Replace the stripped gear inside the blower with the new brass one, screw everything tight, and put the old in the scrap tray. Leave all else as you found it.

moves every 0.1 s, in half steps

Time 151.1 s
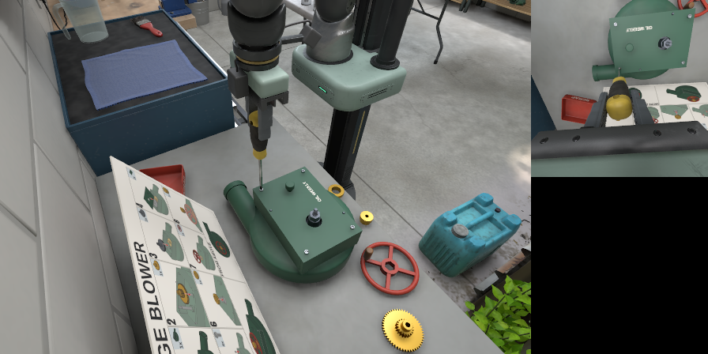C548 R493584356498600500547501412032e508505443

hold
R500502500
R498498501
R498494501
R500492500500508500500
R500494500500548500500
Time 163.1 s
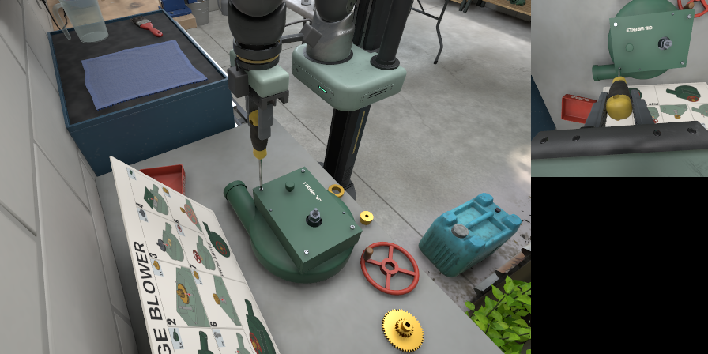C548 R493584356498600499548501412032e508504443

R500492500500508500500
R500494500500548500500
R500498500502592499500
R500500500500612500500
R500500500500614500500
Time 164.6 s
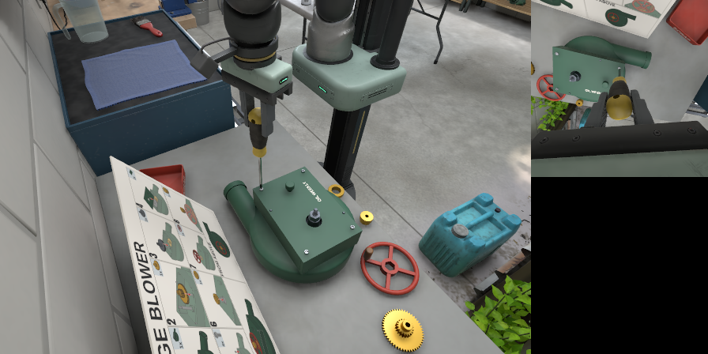C548 R493583356501600501434500576032e524502437

R502500499500616500500
R500500500500614500500
R500500500500614500500
R500500500500614500500
R500500500500614500500
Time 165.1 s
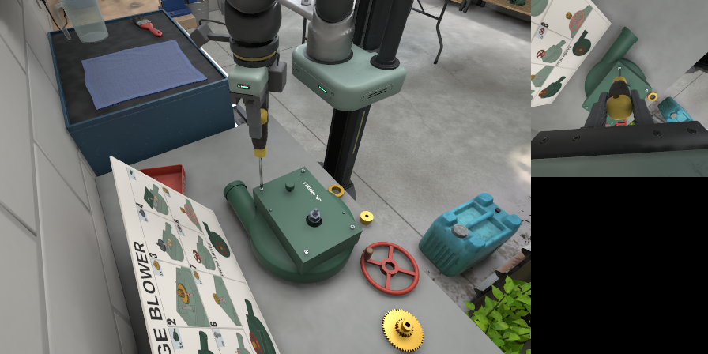C548 R493583356501600499539500592032e530502435

R498500501500614500500
R500500500500614500500
R500500500500606500500
R500504500500566500500e523506491
R500508500
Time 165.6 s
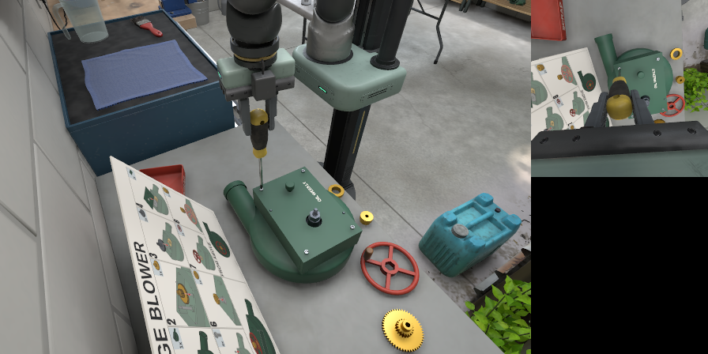C548 R493584356500600498595501532032e537503433

R500508500
R500508500500492500500
R500508500500450500500
R500508500500406500500
R500506500500388500500
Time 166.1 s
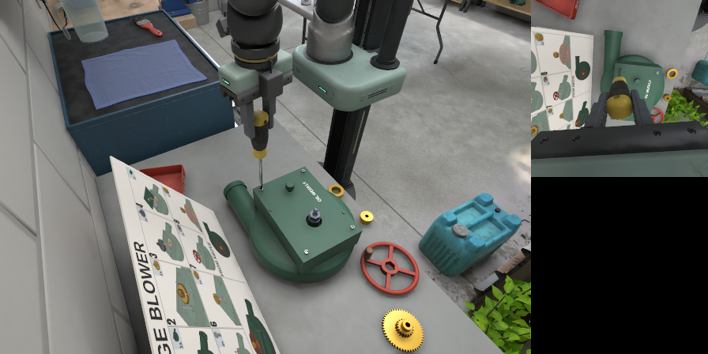C548 R493584356500600498570501572032e535503434

R500506500500384500500
R500506500502382499500
R500506500502382499500
R500506500500384500500
R500506500500384500500
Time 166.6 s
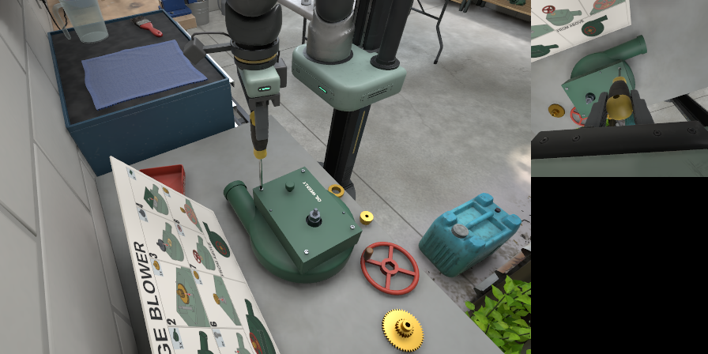C548 R493584356501600500467501594032e528502436

R498506501502384499500
R498506501502382499500
R498506501500382500500
R500506500500384500500
R500506500502384499500
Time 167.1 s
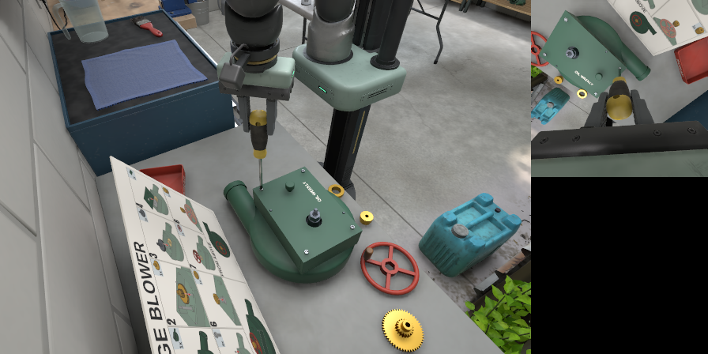C548 R493584356500600501401500512032e521503438

R500506500502384499500
R498506501500382500500
R498506501500382500500
R498506501502384499500
R500506500502384499500
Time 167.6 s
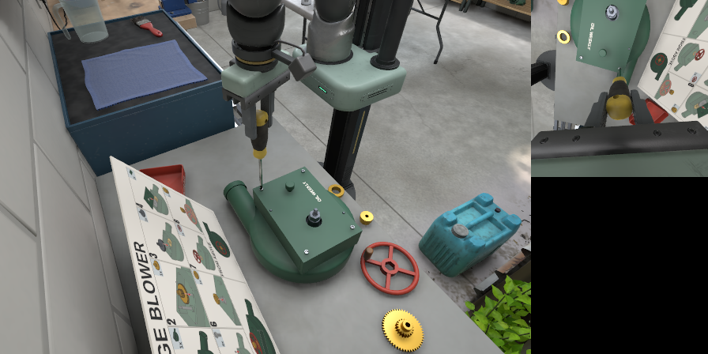C548 R493584356499600501445500416032e515503440

R500506500500382500500
R500506500500382500500
R498506501502384499500
R498506501502392499500
R498506501500432500500
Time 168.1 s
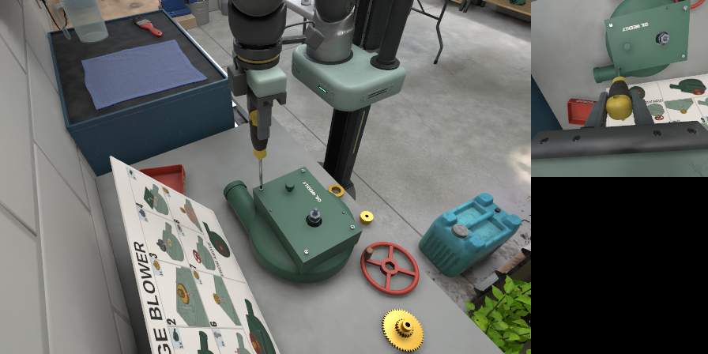C548 R493584356498600499544500410032e508505443

hold
R500506500502496499500
hold
R500506500
hold
R500502500
R500500500
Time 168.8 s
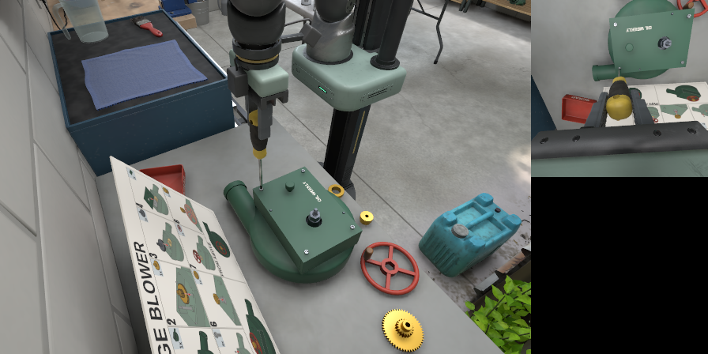C548 R493584356498600500547500412032e507505443

R500496500500498500500
R500492500500506500500
R500492500500548500500
R500496500500592500500
R500500500500612500500
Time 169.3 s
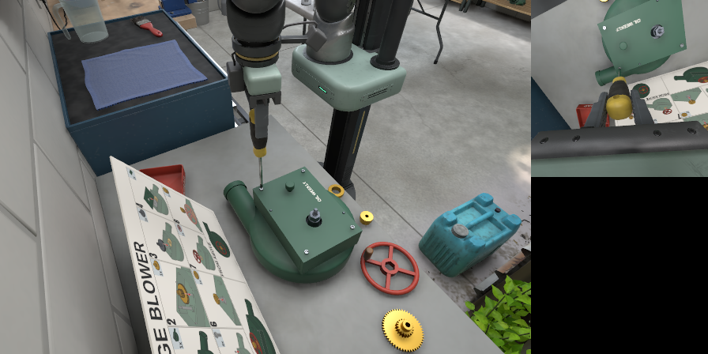C548 R493583356498600500513500401032e510504443

R501500502500614500500
R501500502500614500500
R500500500500614500500
R500500500500614500500
R500498500500614500500
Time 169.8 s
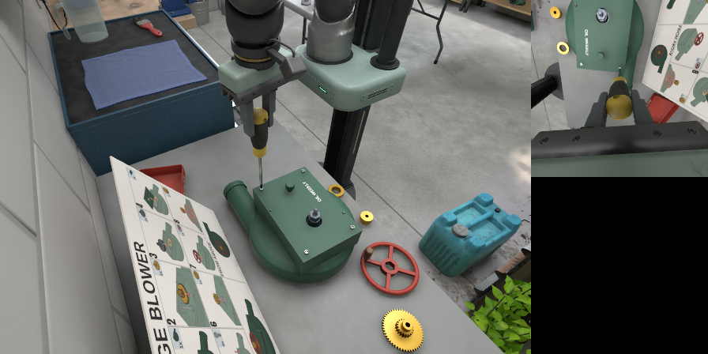C548 R493583356500600501417500445032e516503440

R500498500500614500500
R500500500502614499500
R500500500500614500500
R500500500500616500500
R500500500500616500500
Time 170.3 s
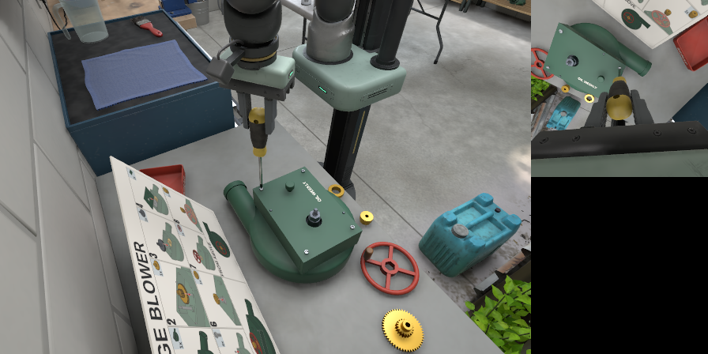C548 R493583356501600501414501550032e522502438

R499500498500614500500
R500500500500614500500
R500500500500614500500
R500500500500614500500e532500490
R500500500500614500500
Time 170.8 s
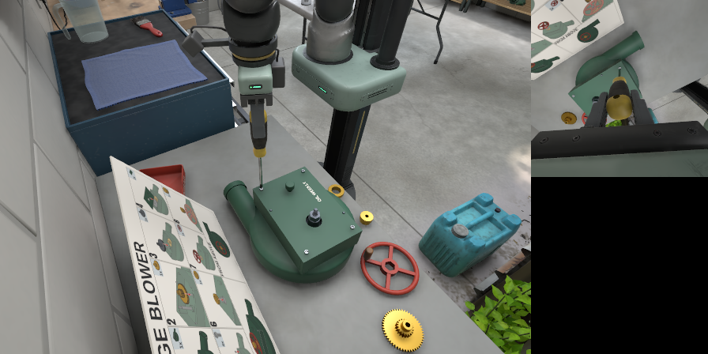C548 R493583356502600499507501600032e529502436

R502500499500614500500
R500500500500614500500
R500500500500614500500
R500500500500606500500
R498504501501566502500
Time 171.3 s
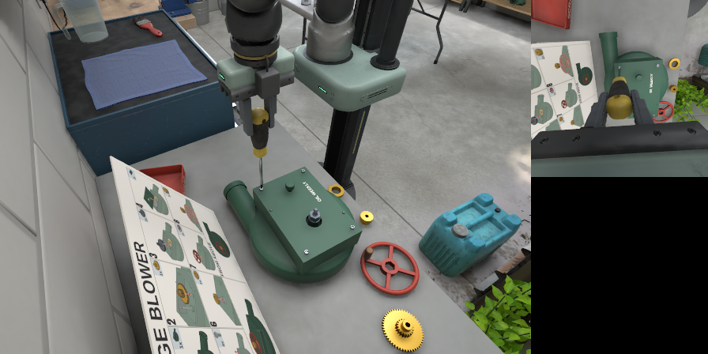C548 R493583356500600498591500541032e536503433

R498508501
R500508500500502500500
R500506500500492500500
R500506500500452500500
R500506500500408500500
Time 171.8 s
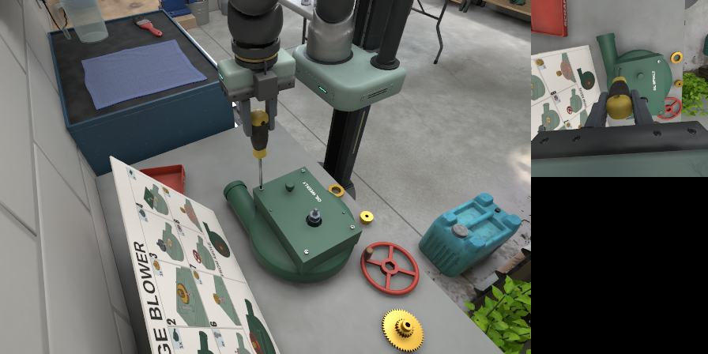C548 R493584356500600498589501546032e536503433

R500506500500390500500
R500506500502386499500
R500506500502384499500
R500506500500384500500
R500506500500386500500
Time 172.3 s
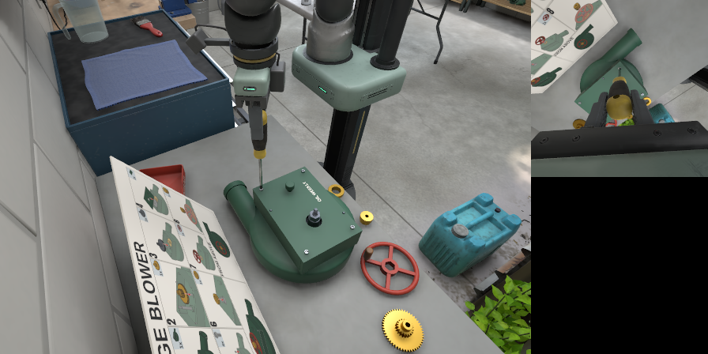C548 R493584356501600499502501600032e529502436

R500506500500386500500
R500506500502384499500
R500506500500384500500
R500506500500386500500
R500506500500394500500
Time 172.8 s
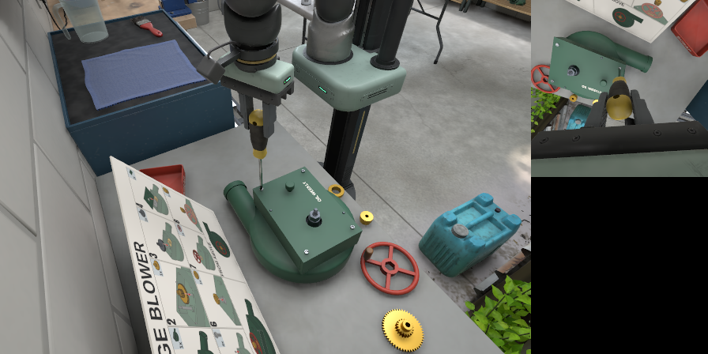C548 R493584356501600501412500548032e522503438

R500506500500434500500
R500506500500476500500
hold
R500506500
hold
R500502500
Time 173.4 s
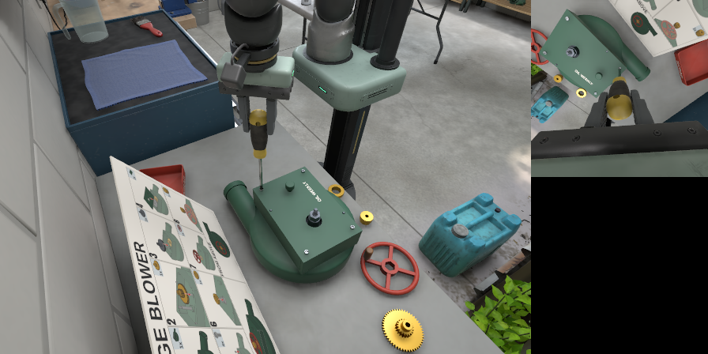C548 R493584356501600501402500521032e521503438

R500494500
R498476501
R496468500494502501500
R485508502477508504500
R476552503462514506500
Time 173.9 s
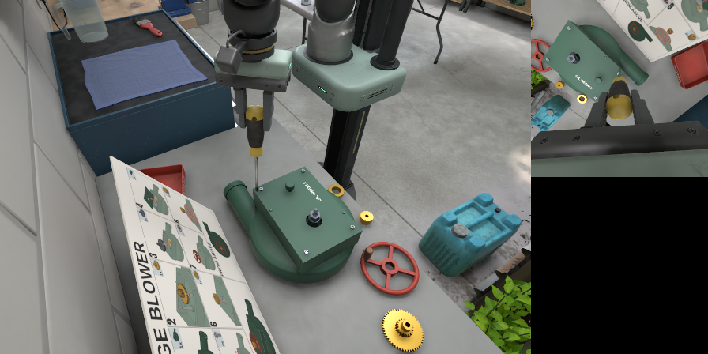C548 R490584356498599489403501524032e521500442

R476560498455514510500
R483546491454508516500
R495518487454500520500
R503494482456496524500
R513480478457492526500
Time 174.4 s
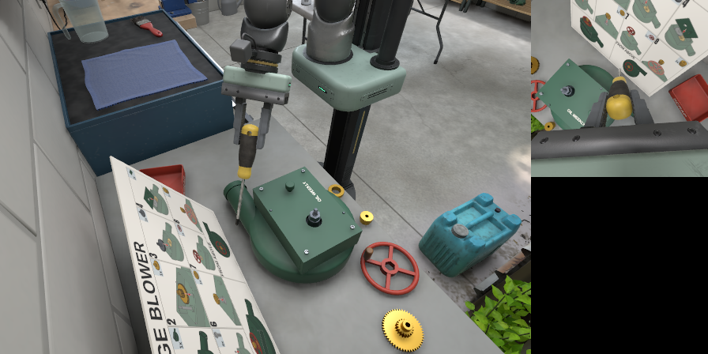C548 R488590353481584449404495527032e525492453

R524472474457490526500
R536460474457490521500
R551452472456488519500
R557448471456488519500
R564448471454488516500
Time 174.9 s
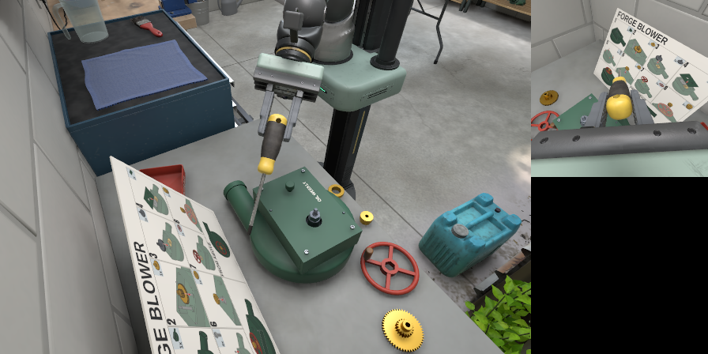C548 R501578345475550417403486521032e535488457

R570452477453492512500
R576456483450496506500
R581472491449504500500
R574496500452512494500
R554536517460526487500e518540424
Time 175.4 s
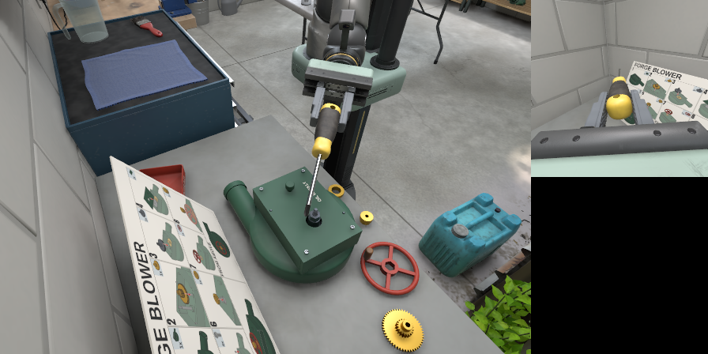C548 R521571343470508405405497530032e542490451

R529574534470536481500e521556406
R512592547477542481500
R504596558486542485500
R495590570495540491500
R489584579501540495500
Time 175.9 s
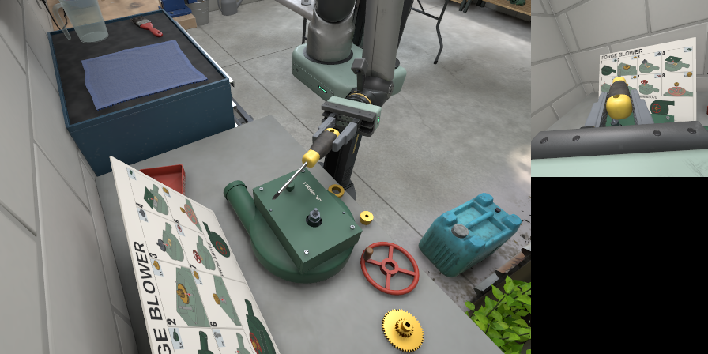C548 R523595359437501423423514563032e549506428

R487580584506540499500
R487580587507538500500
R485580588507536500500
R486578590507538500500
R488578589507538500500
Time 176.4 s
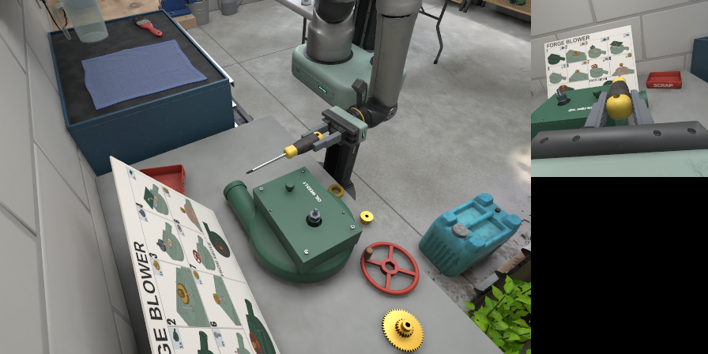C548 R520616383414505450450509586032e555522415

R488578589507538500500
R489578591507538500500e531574465
R490578589507538500500e531576470
R493582586507536500500
R491584575506532499500
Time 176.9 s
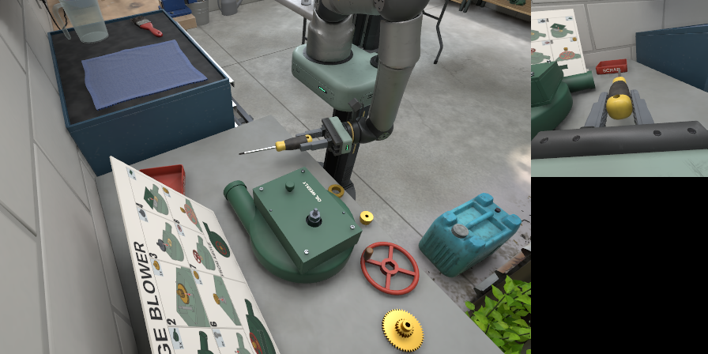C548 R517638407402506482482502598032e560544405

R494574548504520500500
R498560520502508499500
R499542505
R499522503
R500510500
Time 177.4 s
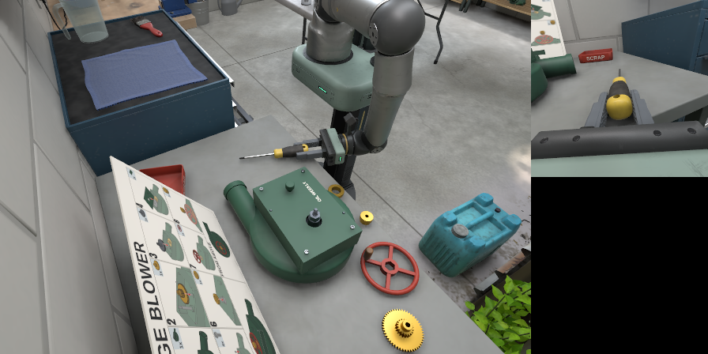C548 R516649412401506488488500599032e560558402

hold
hold
R500500500500500500516
hold
hold
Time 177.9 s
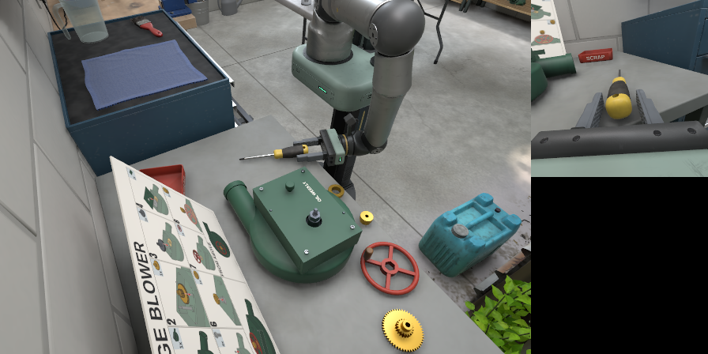C548 R516650412401506488488500599048e560558402

hold
hold
hold
R500484500
R499464498
R492450498492500498500
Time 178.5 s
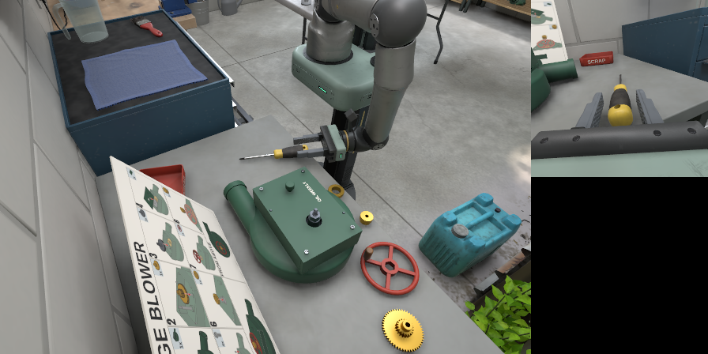C548 R516644412401506488488501599048e560554402

R480442493480496493500
R458436483455490487500
R437436477432488480500
R431438471425486472500e443412537
R436444463428484469500
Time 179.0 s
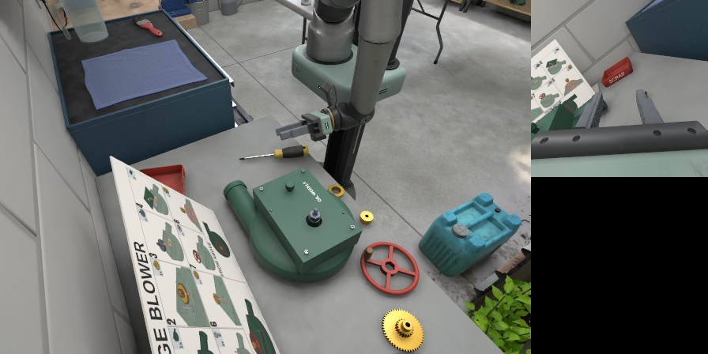C548 R502627406405514472484554582048e550532410

R448462456440484461500
R464480447453482456500
R475488443465482453500
R483494440475480454500
R491498438484476458500
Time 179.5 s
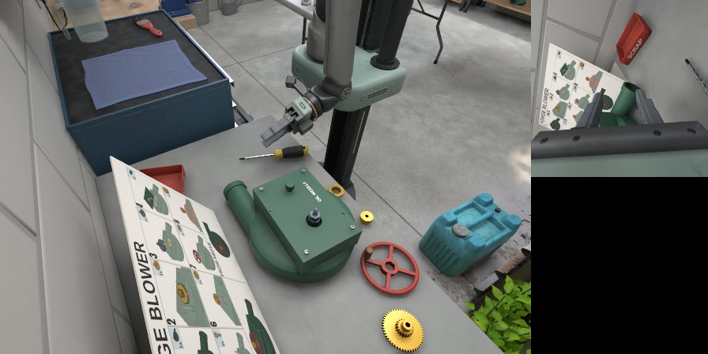C548 R493622390423537449504584555048e534512424

R499498436495470461500
R508494435505466465500
R514492438512464470500
R515492442518462475500
R510490450526458482500
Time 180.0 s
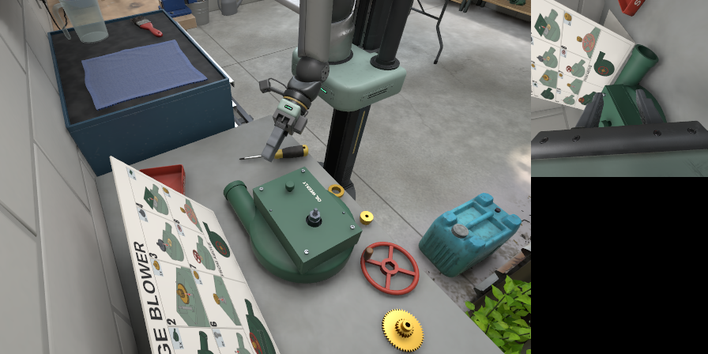C548 R496621374456561434508576565048e524500441

R504486460533454489500
R500482472539454495500
R495480480544456499500
R492478486545458501503
R490478492546460503500
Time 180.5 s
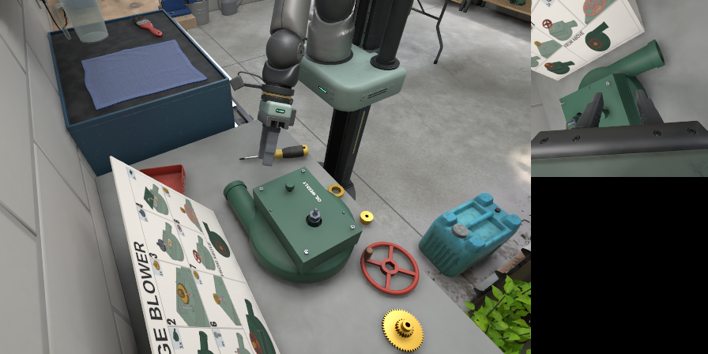C548 R494615368482586451477545587051e524494449

R492478495546462503508
R511484487546468498500
R529492478544474492510
R552506469542478484500
R563520465536482483500
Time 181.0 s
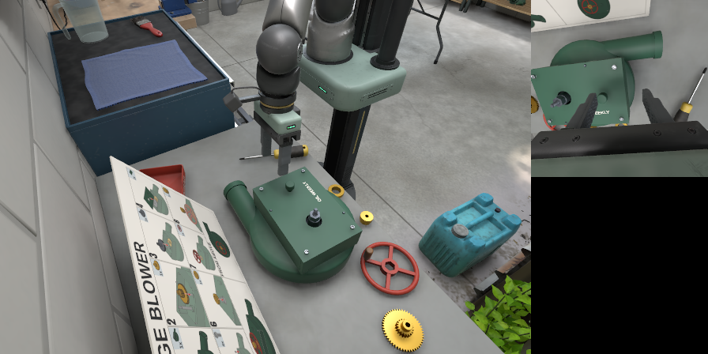C548 R501613362498599487454511588066e527500440

R546532475523490488500
R523534488510496494500
R506522499
hold
hold
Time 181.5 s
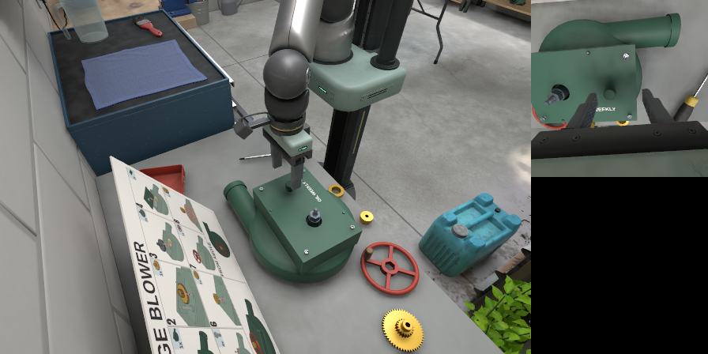C548 R506619359502600495452506587066e526506432

hold
R500512500
R502524499
R502532499
R500530500
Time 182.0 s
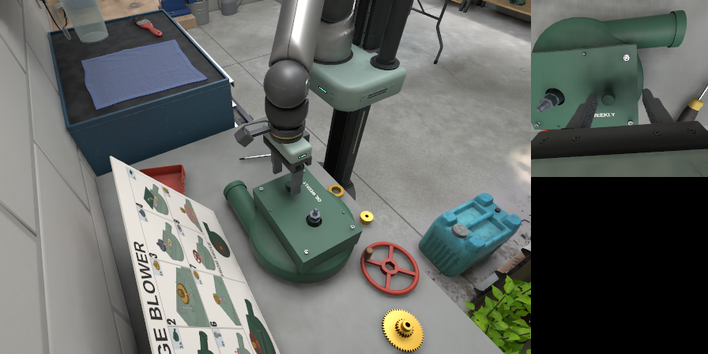C548 R506624359503600495452506587066e525508430

R500520500
R499512498
hold
hold
R500500500500500500460
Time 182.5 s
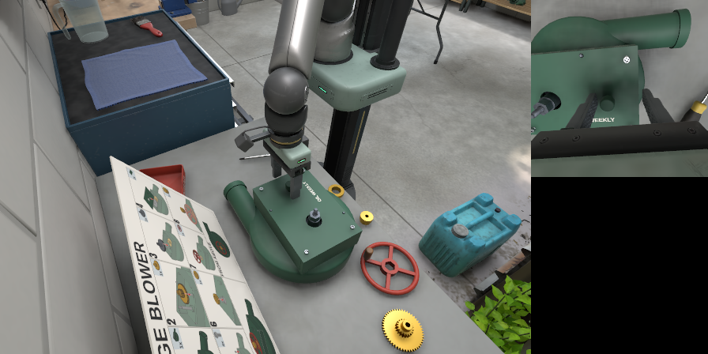C548 R506626359503600495452506587066e525510429

R500500500500500500460
R500500500500500500460
R500502500500500500490
R500502500499500498490
R500502500499500498490
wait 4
R500500500
R500496500
R500492500
R500488500
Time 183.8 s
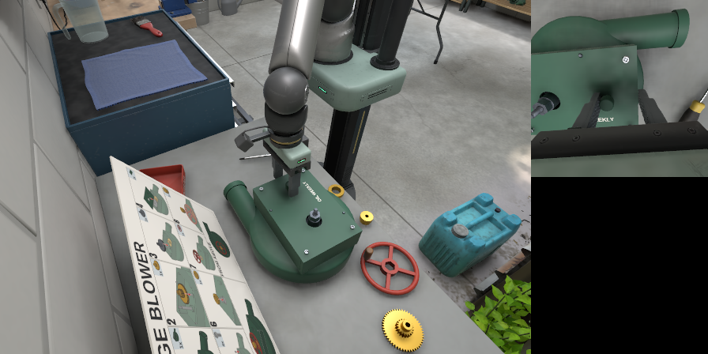C548 R506626360502600496452505587054e525510429

R502484499
R501484497
R501486497
hold
hold
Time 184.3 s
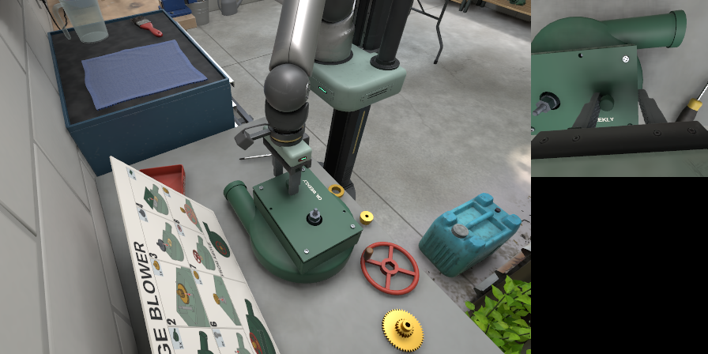C548 R506624359502600497452504587054e526509429

R500488500
R500488500493500497500
hold
R502494499493500497500
hold
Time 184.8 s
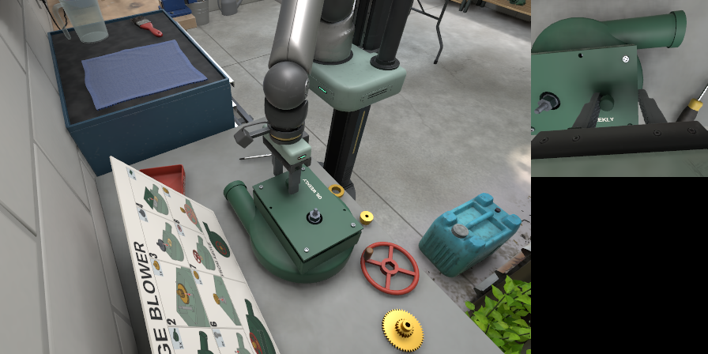C548 R506624359503600495452505587054e525509430

hold
hold
R500476500
R500458500
R501442497
R499434498
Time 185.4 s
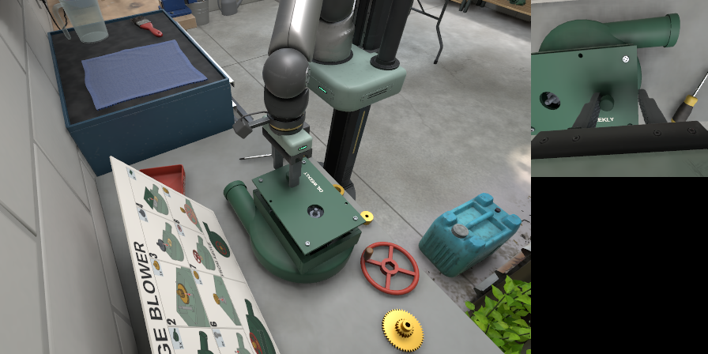C548 R506617359503600495452505587054e526506433

R496418500495504496500
R489406504495508496500
R475398505495516499500
R459400510496526498500
R441408514496536498500
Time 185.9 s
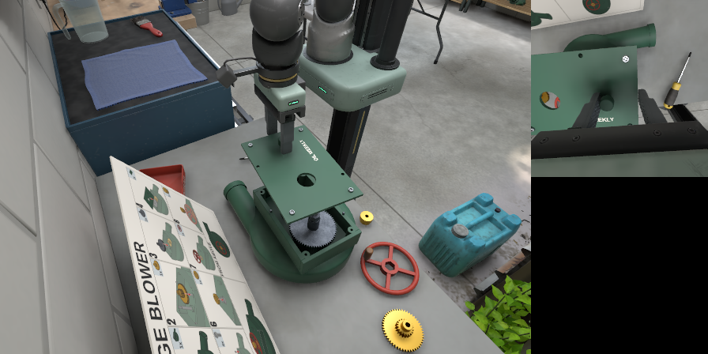C548 R501593361503600495463506593054e528498442

R428420520496544498500
R417434521496552498500
R409444524496556498500
R404454527497558499500
R402460528496560500500
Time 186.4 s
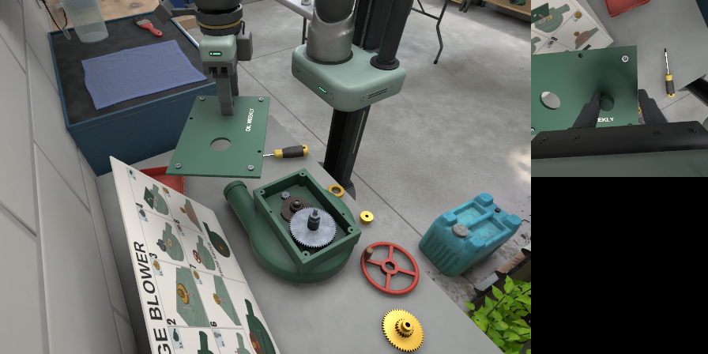C548 R477576368501600495514505599054e523497445

R403464528496560500500
R402466531496560500500
R403464532496562500500
R406470537497560502500
R423492546497554502500
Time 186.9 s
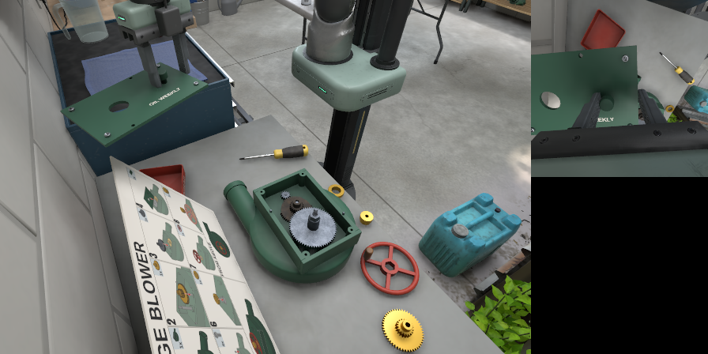C548 R450568377499600496568504573054e514502443

R447522552497544502500
R472558540498526504500
R490586522496512505500
R499600510498504504500
R500602507498502504500
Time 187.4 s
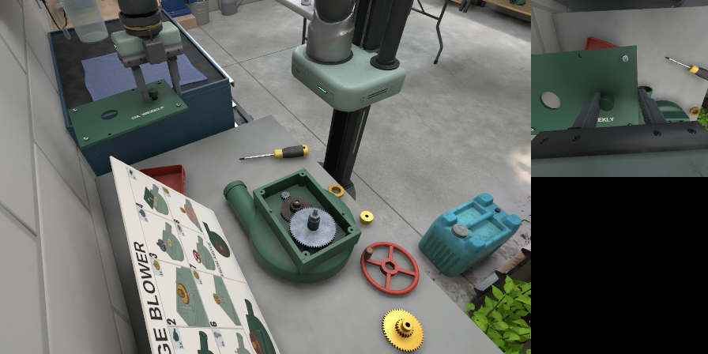C548 R442588386499600496584503554054e511504443

R498602504498502504500
R499600503
R501598502
R502598499
R502600499
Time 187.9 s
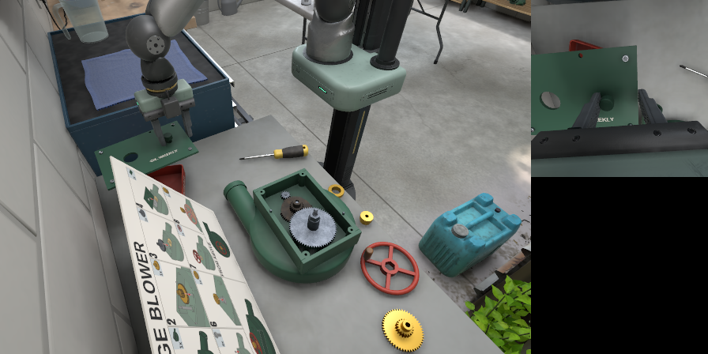C548 R442618387499600496585503553054e505513436

R500598500
R500586500
R500568500
R500542500
R500522500
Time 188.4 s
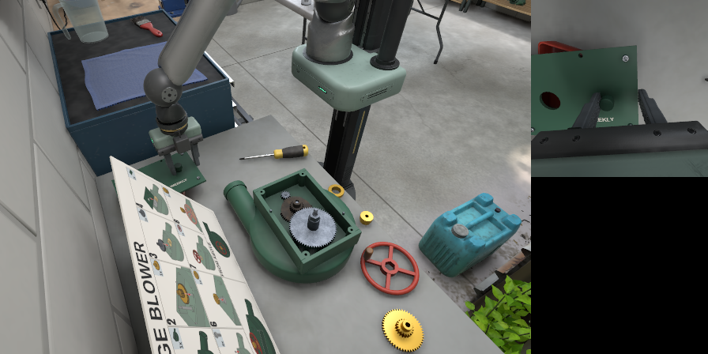C548 R442641387499600497585503553054e499524430

R499512498
R499508498
R500502500497500507500
hold
R502496499
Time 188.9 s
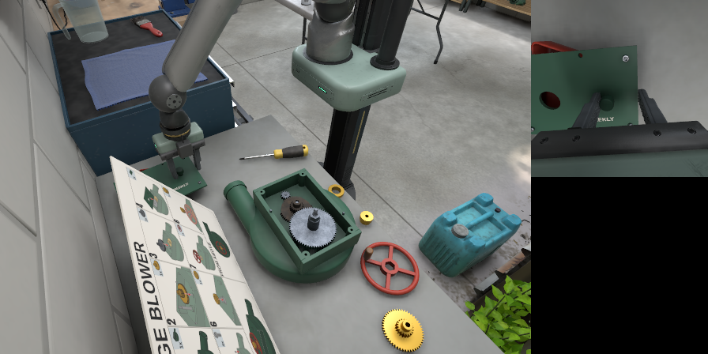C548 R442644387497600496585505553054e499525429

hold
R499502498502500503513
hold
hold
hold
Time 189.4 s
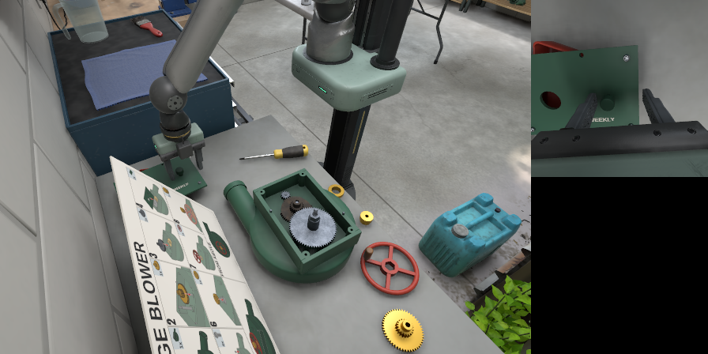C548 R442644387495600497584505553067e500526428

hold
hold
R501482502
R502460499
R509432495500494500500
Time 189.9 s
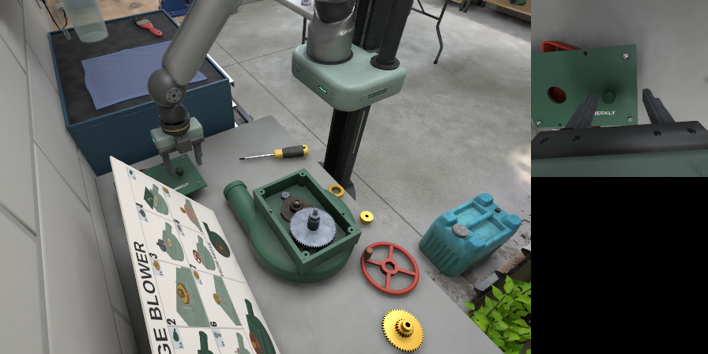C548 R442638386495600497584506554067e501523429

R519416489500482500496
R544426472502460499500
R568450455502440499493
R581468445503430501500
R585476443503424501496
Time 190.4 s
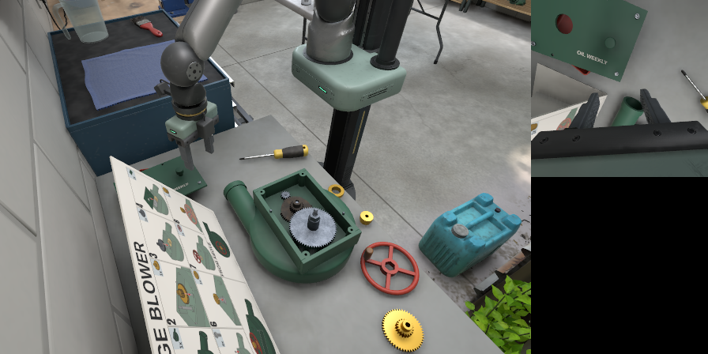C548 R459622376497600496548505588056e510512433

R586480442502422499500
R587480443502424499497
R587480443503424501500
R586480442503424501497
R585480443503424501500
